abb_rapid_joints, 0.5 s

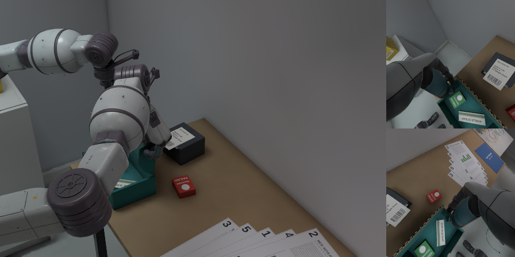R joints 142 33 -94 85 91 -100 127, 842 -118 193, -5 41 -91, 25 -88 -41, 1, tips 22 45 153, 29 68 156, 6 65 153. L joints 131 30 -77 84 79 -112 125, 845 104 195, -5 -40 -92, -26 -88 40, 0, tips 22 -47 153, 30 -69 156, 6 -66 153. Torso joints 273. Base. Camera 242 -1318 1235, 43 68 -59, 85 -53 0
T_ROB_R: MoveAbsJ [142.3,32.6,-94.4,84.9,90.6,-100.2,126.7], vmax, fine, tool0;
T_ROB_R: g_MoveTo 0.5;
T_ROB_R: Set_thumb [21.9,45.2,153.1];
T_ROB_R: Set_index [29.1,67.7,155.5];
T_ROB_R: Set_middle [6.0,64.6,153.3];
T_ROB_L: MoveAbsJ [130.9,29.9,-76.7,83.6,78.7,-111.5,125.4], vmax, fine, tool0;
T_ROB_L: g_MoveTo 0.4;
T_ROB_L: Set_thumb [22.2,-46.6,153.3];
T_ROB_L: Set_index [30.5,-69.2,155.6];
T_ROB_L: Set_middle [6.0,-65.6,153.4];
Set_torso [272.6];
Set_base [0.0,0.0,0.0];

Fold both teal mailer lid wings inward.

T_ROB_R: MoveAbsJ [141.8,30.5,-94.1,81.5,93.9,-102.5,125.0], vmax, fine, tool0;
T_ROB_R: g_MoveTo 0.0;
T_ROB_R: Set_thumb [24.0,59.2,148.6];
T_ROB_R: Set_index [29.0,54.4,151.0];
T_ROB_R: Set_middle [6.2,62.6,152.3];
T_ROB_L: MoveAbsJ [132.8,28.4,-79.8,80.0,84.2,-111.3,123.7], vmax, fine, tool0;
T_ROB_L: g_MoveTo 0.6;
T_ROB_L: Set_thumb [23.6,-58.9,149.1];
T_ROB_L: Set_index [29.3,-57.1,150.9];
T_ROB_L: Set_middle [6.1,-63.2,152.2];
Set_base [0.2,0.1,0.0];
